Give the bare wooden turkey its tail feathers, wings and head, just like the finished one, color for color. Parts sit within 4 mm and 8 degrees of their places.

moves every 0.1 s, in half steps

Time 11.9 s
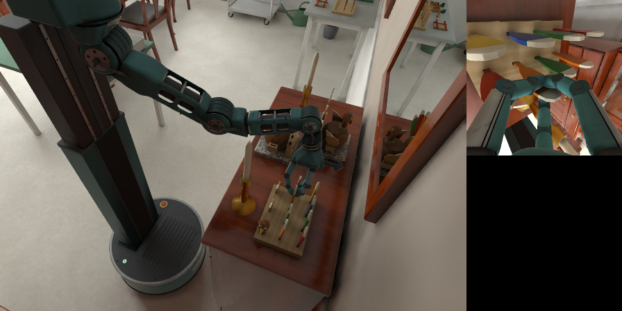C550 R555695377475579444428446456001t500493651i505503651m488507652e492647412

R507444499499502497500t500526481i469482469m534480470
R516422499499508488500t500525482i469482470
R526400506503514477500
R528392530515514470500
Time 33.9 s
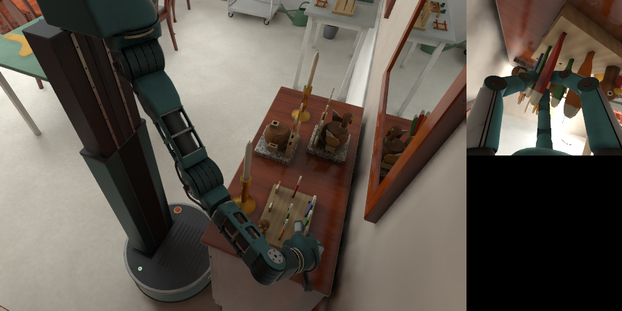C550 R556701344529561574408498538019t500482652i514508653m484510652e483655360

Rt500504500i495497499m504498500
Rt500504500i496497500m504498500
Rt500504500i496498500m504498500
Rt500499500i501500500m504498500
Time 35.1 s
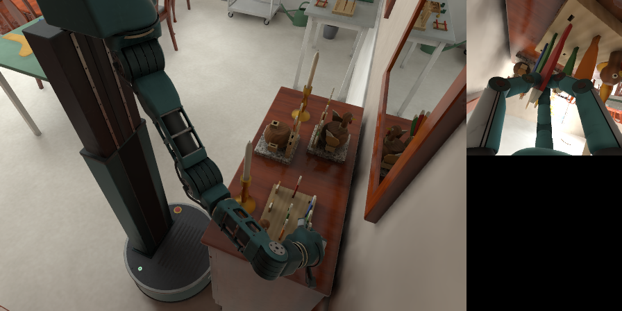C550 R556691344529562573407499537001t500486651i506503650m495503651e483656361

R495436506481488479500i470483473
R490426515469480464500t500527482m531482470
R486422529458474454500
R486422540455472448500
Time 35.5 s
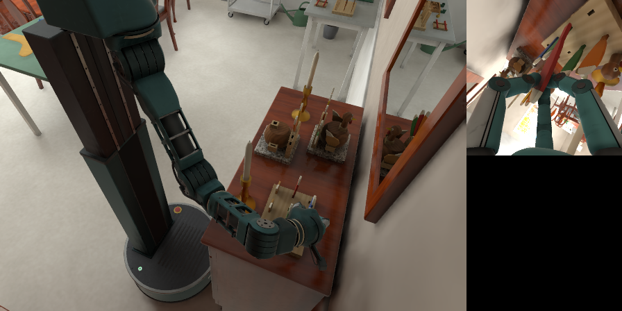C550 R554677347536570561407531520000t500487651i506503650m495503651e479662365

R487424552451472446500
R489428562448474447500
R490430569445476450500
R489430575443476453500
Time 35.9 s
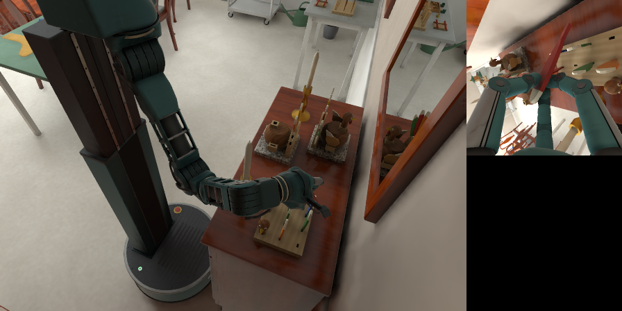C550 R552662360554574541424564486000t500487651i506503650m495503651e475670373

R491432580440478454500
R492436586438482458500
R494442591436486459500
R497448595435486460500
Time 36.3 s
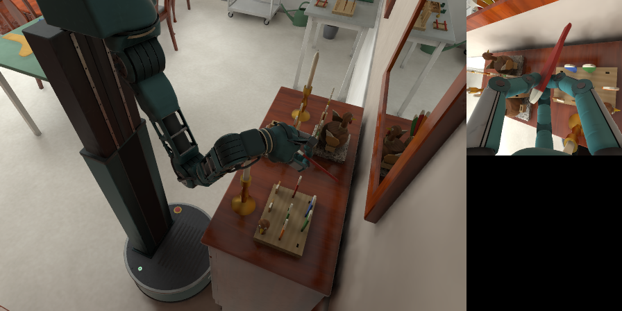C550 R551649377572568515448567446000t500487651i506503650m495503651e473675383

R502458598434486462500
R507468598434488462500
R517482598432486466500
R526490599431482472500
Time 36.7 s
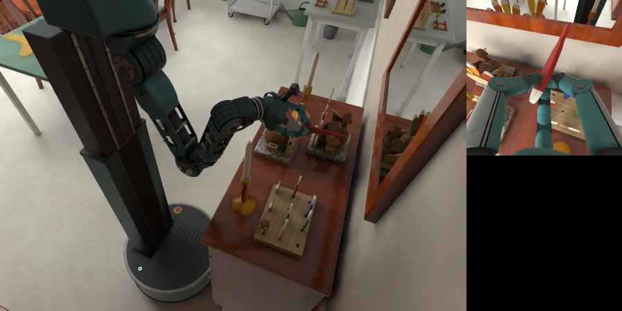C550 R554643397587549493470542415000t500487651i506503649m495503651e472680397

R535496599430478478500
R539500596428476484500
R545504592427474490500
R547504589428472493500
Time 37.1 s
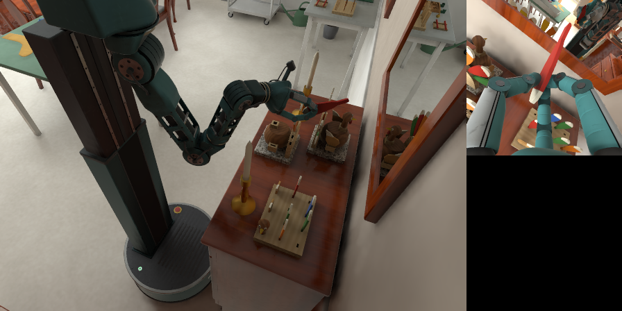C550 R563642416593534487488495401000t500487651i506503649m495503651e475680408

R548508587428468495500
R549508585430464496500
R548508583432462497500
R544508576437462497500
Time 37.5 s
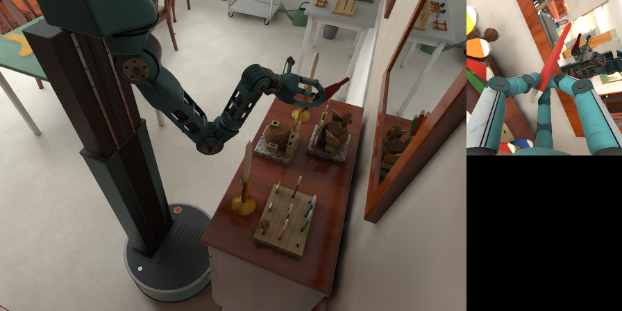C550 R573644434596527496511448415000t500487651i506503649m495503651e484676417

R538508562447466498500
R530506547461472498500
R516504526478484500500
R504502509493494501500
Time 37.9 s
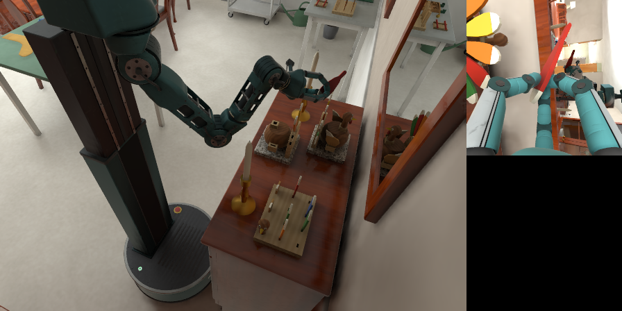C550 R578645443596526505522429433000t500487651i506503649m495503651e490672421

hold
hold
hold
hold
R510500516487488498500
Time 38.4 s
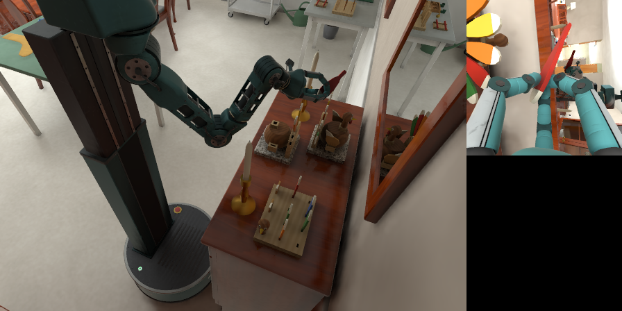C550 R578645443596526505523429433000t500487651i506503649m495503651e490672421

R521502533471476496500
R532508552455462495500
R538512562446452495500
R540514567443446493500
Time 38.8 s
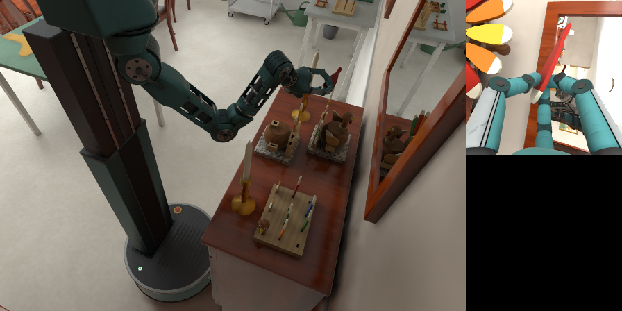C550 R583646451595527518532416457000t500487651i506503649m495503651e496667425

R537514568443442493500
R531514563445440493500
R527512558446440491500
R520512553446440491500
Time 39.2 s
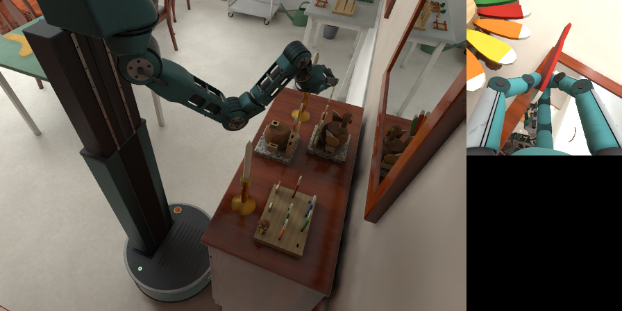C550 R591650467581536546533407514000t500487651i506503649m495503651e504658430

R515512550445438494500
R509514545445438497500
R504514540445440497500
R497516537445440497500
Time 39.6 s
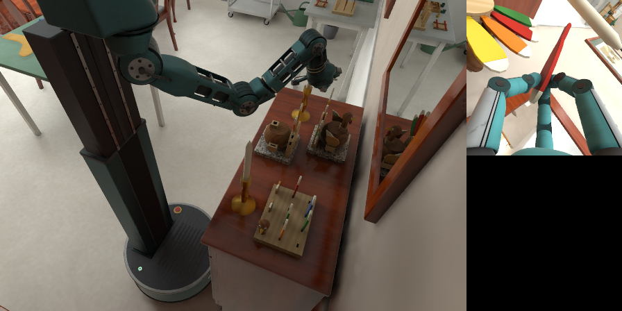C550 R593653476558555560514421560000t500487651i506503649m495503651e511647436

R490516533447440498500
R486518529448438496500
R483520525449438494500
R481522524450436493500
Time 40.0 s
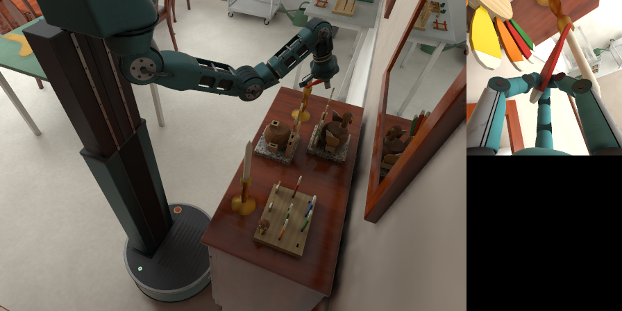C550 R590658483534576555479449583000t500487651i506503649m495503651e514638443

R478524520450436493500
R476526517451434491500
R473526513454434490500
R473530509455434491500
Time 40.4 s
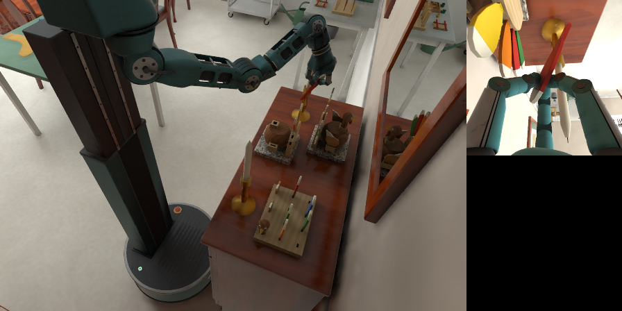C550 R584664486516591537438480576000t500487651i506503649m495503651e512636450

R472534502457434492500
R472540493462440492500
R472544484468450493500
R477540479479470496500
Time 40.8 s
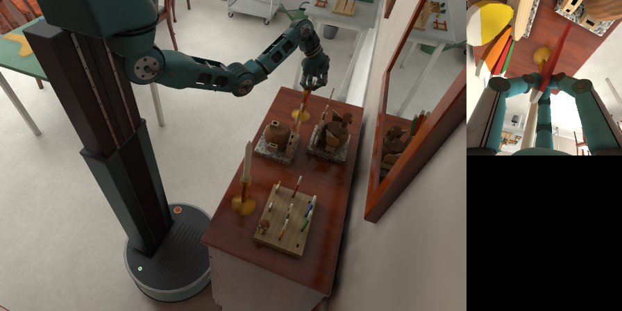C550 R579671485510598518413500549000t500487651i506503649m495503651e506644452

R486530479
R494514486
hold
hold
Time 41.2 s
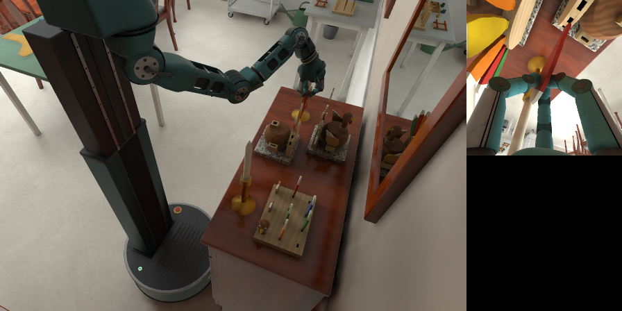C550 R577676481510599513409504541000t500487651i506503649m495503651e504648450

hold
R499504497
R498506495
R498506495
